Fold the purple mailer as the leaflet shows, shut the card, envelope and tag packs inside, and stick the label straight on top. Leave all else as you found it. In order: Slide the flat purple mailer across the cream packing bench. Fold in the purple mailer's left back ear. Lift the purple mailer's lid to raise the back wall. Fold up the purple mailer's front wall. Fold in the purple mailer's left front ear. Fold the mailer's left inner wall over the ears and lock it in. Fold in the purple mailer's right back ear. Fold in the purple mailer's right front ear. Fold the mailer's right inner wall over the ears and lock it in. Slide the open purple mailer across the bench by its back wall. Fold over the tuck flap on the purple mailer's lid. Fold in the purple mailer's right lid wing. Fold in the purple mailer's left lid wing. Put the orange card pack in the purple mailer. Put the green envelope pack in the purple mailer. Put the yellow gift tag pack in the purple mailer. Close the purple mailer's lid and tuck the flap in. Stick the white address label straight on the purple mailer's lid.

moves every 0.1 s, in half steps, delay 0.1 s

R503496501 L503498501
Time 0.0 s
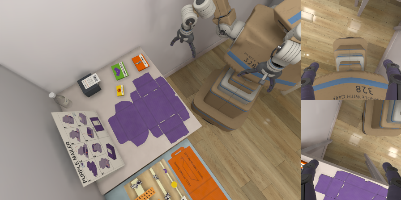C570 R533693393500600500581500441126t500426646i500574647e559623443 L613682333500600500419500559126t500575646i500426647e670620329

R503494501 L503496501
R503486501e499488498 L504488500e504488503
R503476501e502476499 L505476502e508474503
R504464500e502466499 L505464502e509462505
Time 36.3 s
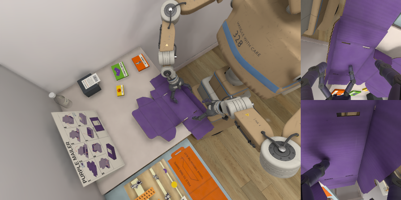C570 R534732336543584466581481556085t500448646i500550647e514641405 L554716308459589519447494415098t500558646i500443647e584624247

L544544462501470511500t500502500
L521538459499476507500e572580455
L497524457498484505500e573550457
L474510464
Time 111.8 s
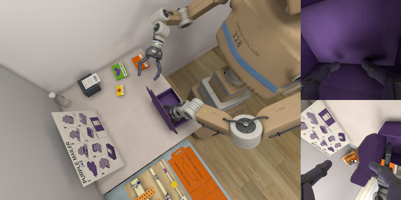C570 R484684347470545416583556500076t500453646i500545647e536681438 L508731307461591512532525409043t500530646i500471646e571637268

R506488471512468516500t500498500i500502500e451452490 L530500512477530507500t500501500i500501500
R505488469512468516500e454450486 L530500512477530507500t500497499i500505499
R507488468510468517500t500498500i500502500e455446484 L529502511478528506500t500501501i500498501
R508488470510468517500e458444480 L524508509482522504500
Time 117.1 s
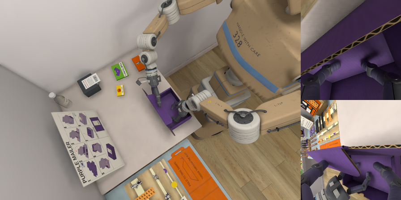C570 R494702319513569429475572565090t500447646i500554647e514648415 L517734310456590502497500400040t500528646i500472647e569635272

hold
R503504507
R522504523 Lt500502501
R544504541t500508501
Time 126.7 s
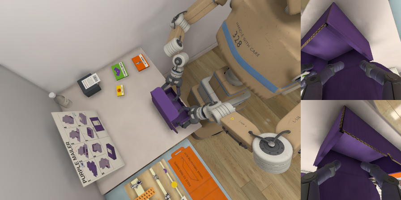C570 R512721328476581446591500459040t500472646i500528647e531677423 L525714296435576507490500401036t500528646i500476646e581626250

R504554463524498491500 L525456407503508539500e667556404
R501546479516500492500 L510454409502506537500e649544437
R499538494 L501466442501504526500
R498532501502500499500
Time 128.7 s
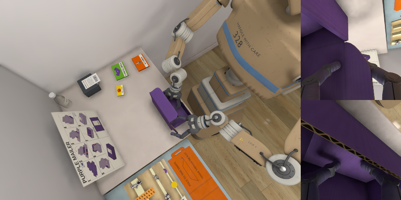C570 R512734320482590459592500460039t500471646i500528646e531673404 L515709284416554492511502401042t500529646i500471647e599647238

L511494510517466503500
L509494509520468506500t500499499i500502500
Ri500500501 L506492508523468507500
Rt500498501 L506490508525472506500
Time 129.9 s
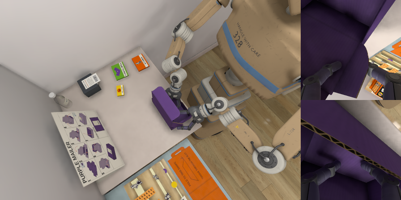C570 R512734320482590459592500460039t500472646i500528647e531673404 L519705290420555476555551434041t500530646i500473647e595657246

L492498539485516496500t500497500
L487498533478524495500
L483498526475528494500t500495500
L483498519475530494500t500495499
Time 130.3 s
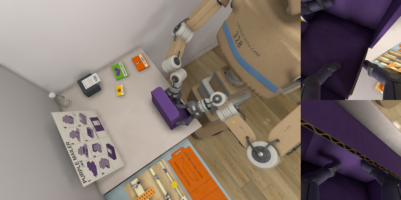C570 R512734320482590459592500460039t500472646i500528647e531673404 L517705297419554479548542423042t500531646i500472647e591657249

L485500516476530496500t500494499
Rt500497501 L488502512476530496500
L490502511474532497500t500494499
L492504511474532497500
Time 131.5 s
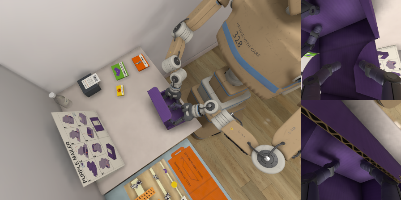C570 R512734320482589459592501460041t500469647i500527647e531673404 L509708301416554504495498400036t500524645i500472647e591651246

Rt500503500 Lt500502500
Rt500504500i500505502
Rt500502500i500508502 L505498502t500503501
R504514503t500501500i500509502 L529498506t500504501e506494493
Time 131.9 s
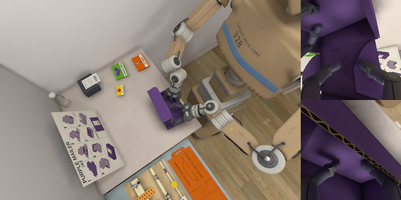C570 R512734320482589459592501460041t500470646i500528646e531673404 L509708301416554504494499400036t500525645i500472647e592651246

R504514500 L554498508
Ri500509502 L567500502t500503501
R505514497i500510502 L569500492
L570500476
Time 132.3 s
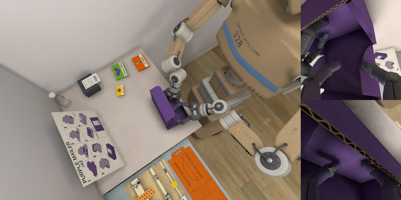C570 R512734320482590460592501460041t500470646i500528646e531673404 L520708302416554504494499400041t500529646i500472647e594651243

R504510500 L569500463t500499500e556516469
R506498504t500499500i500510502 L556498460e566526471
R509482505i500511502 L543498469e562524477
R511452506 L524496484e537514489
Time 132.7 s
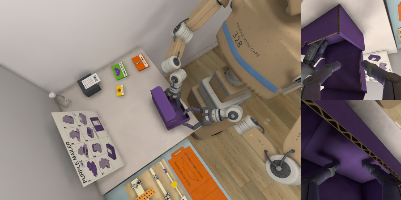C570 R512734320483590460592500460046t500470646i500533647e531673403 L532708295416555505494499400040t500529646i500472647e605653237

R512424507t500499500i500499500
R514408511i500493499e482466480
R514410511e457434485
R509442509i500495499e459438493
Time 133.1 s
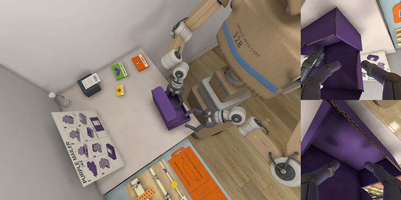C570 R515719321482590459592500460048t500469646i500534648e529669401 L534708293416554504494499400040t500529646i500472647e609655236

R503478507e479466497
hold
R502496504
hold
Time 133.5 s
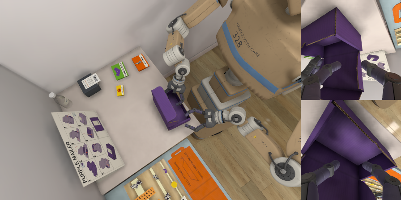C570 R515714321482590460592500460045t500469646i500531647e524661400 L534708293416554504494499400040t500529646i500472647e609655236

hold
R500496504
R499496507 L504500505
Ri500499500
hold
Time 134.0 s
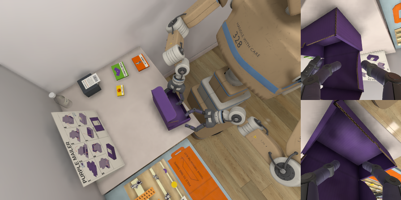C570 R515714322482590460592500460045t500469646i500531647e524661401 L534709293416554504494499400040t500529646i500472647e609655236

hold
R508488532e477478526
R515480559500502500500e459458550
R516478576e456452562
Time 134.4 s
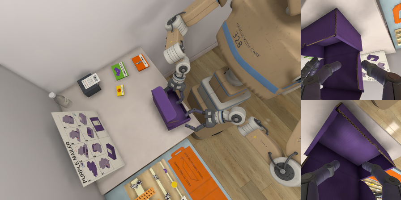C570 R516713326482590460592501460045t500469646i500530647e522660403 L534709293416554505494499400040t500529646i500472647e609655236

R514480577e465458563
R512482578e471460565
R511484575502498499500e475460565
R507490548e485474543
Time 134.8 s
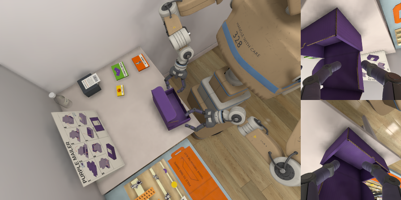C570 R518709341481590460591501459045t500469646i500530647e515651416 L534709293416554504494499400040t500529646i500472647e609655236

R503494521
hold
hold
hold
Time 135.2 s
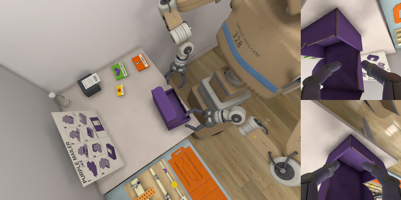C570 R519708345482590460592500460045t500469646i500530647e513648421 L534709293416554504494499400040t500529646i500472647e609655236

R503498501
R502498499
R504498498
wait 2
R501498502
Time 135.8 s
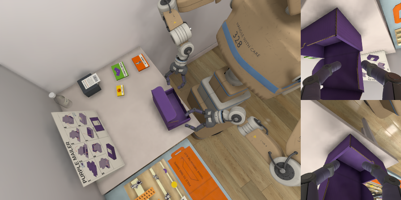C570 R519708345482590460592500460045t500469646i500530647e513648421 L534709293416554504494499400040t500529646i500472647e609655236

hold
B501504505
B502517519
B503532537
R506496493500500500500 B504542550
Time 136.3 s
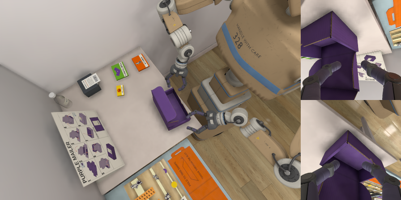C570 R520709338484590459593500463045t500469646i500530647e512648416 L537708288416555501498498400040t500529646i500472647e613655234

R507496492 B504542550
B503535542
B502520524
hold
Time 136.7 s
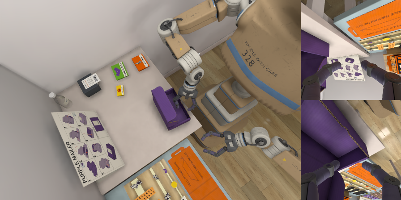C570 R531708309489590458597500476045t500469646i500530647e512648386 L555709260416554491511499401040t500529646i500472647e636655219

hold
hold
hold
hold
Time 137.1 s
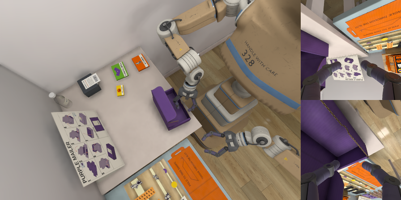C570 R530709310490590457597500476045t500469646i500530647e512648384 L554708262417554490511498401040t500529646i500472647e638655218

hold
hold
R486500526502506499500t500498500i500502500e489484523
R474502548502512499500t500494500i500506500e481468544
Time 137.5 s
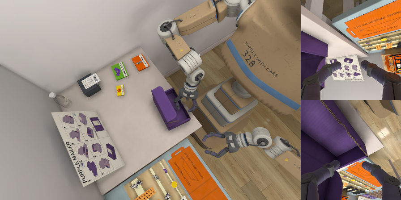C570 R531709309490590457597500476045t500469646i500530647e512648383 L555709261417554490511499401040t500529646i500472647e639655217

R466504560503514496500e480460556
R468504559503514496500t500495500i500505500e485464553
R467504557504514498500t500496500i500504500e487462552
R465502558504514498500t500495500i500506500e491466555
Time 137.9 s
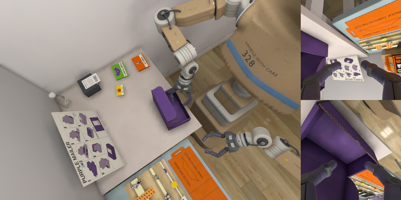C570 R523710321487591460594499466056t500463646i500536647e508641393 L555709261417554490511499401040t500529646i500472647e639655217

R465502558503514496500
R465504558503514496500t500495500i500505500
R466504560504514498500t500496500i500504500
R467504557504514498500t500494500i500505500
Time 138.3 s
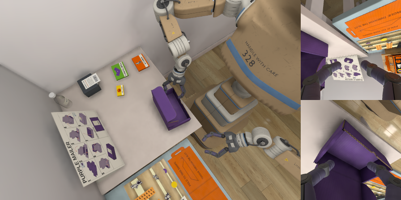C570 R516711334485592464590498457067t500458646i500542647e507636406 L555709261417554490511499401040t500529646i500472647e639655218

R467504557504514498500i500505500
R467504557504516498500t500495500i500506500
R468504555504516498500t500496500
R466504556505514496500t500495500i500506500
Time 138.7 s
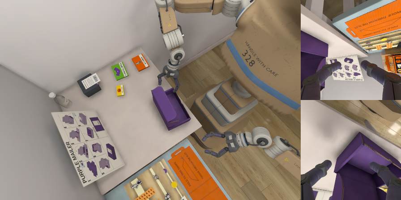C570 R508713346482593468585498447079t500452646i500547647e509636417 L554709261417554490511499401040t500529646i500472647e639655217

R467504557505514496500t500496500
R467504557504514498500t500495500i500505500
R467504557504514498500t500496500i500504500
R466502556504514498500t500495500i500505500
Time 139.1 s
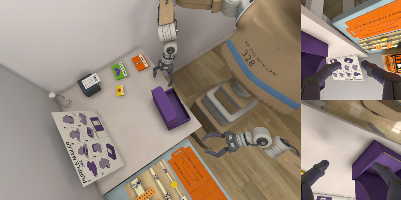C570 R501714358482594472579497439090t500446646i500553647e512635428 L554709261417554490511499401040t500529646i500472647e639655218

R468502555504514498500t500496500
R466504556504514498500t500496500i500505500
R467504557504516498500t500496500i500504500
R467504557504516498500t500496500i500505500
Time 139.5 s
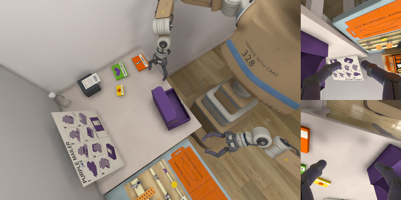C570 R494715369481595476572497431100t500441646i500558647e516634436 L554709261417554490511499401040t500529646i500472647e639655218

R469502557504514498500t500496500i500505499
R466502556504514498500t500495500i500505499
R466504556504514498500t500496500i500505500
R468504555504514498500t500496500i500504500
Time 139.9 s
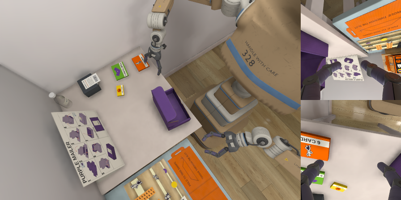C570 R486717381480596480564498423111t500436646i500563647e520633442 L554709261417554490511499401040t500529646i500472647e639655218

R469502557504514498500t500496500i500504500
R466502556504514498500t500496500i500504500
R468502555504514498500t500496500i500505500
R467504557504516498500t500496500i500504500
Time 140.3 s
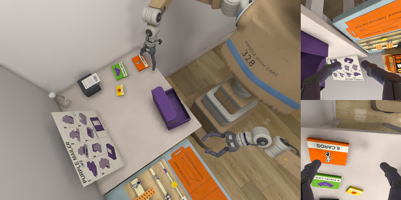C570 R479718393480597485556498417122t500430646i500569647e522632445 L554709261417554490511499401040t500529646i500472647e639655218

R467504557504516498500t500496500i500504500
R469502552504514498500e496494497
R482500533
R494496511501504502500
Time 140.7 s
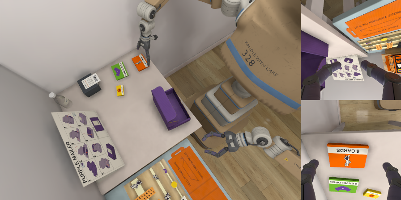C570 R472719405481597489547499412126t500426646i500574646e523632446 L554709261417554490511499401040t500529646i500472647e639655218

hold
L504498500
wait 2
R503496496
hold
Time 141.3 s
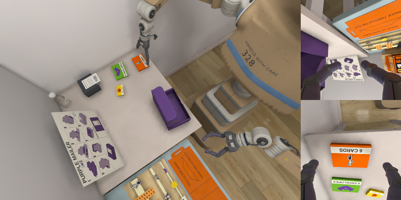C570 R472719405480597489546499411126t500426646i500574647e523631446 L554709261417554490511499401040t500529646i500472647e639655217

R503496496
hold
hold
hold
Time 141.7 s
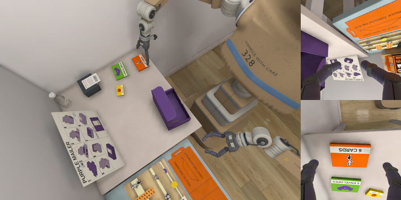C570 R472719405480597489547499411126t500426646i500574647e523631446 L554709261417554490511499401040t500529646i500472647e639655217

R489522494
R475546490
R475554490
R483548492
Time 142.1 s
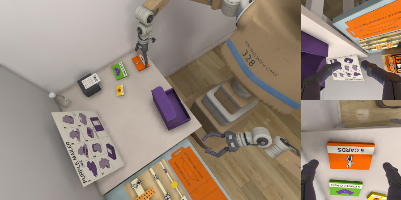C570 R468726404481597489547499412126t500426646i500574647e521633443 L555709261417554490511499401040t500529646i500472647e639655217

R491540495
R496532497
R502516499
hold
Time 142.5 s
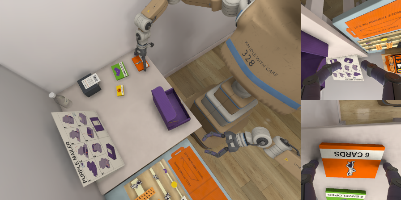C570 R466735403480597489547499411126t500426646i500574647e518638438 L554709261417554490511499401040t500529646i500472647e639655217

R502496499
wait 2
Rt500505500i500494500
Rt500512500i500488500
Rt500512500i500488500
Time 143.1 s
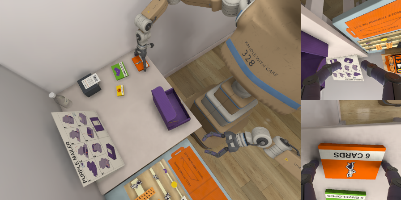C570 R466735403480597489547499412125t500429646i500570647e518638438 L554709261417554490511499401040t500529646i500472647e639655217

Rt500510500i500490500
Rt500500501i500498501
Rt500501502i500492502
Rt500505503i500486503
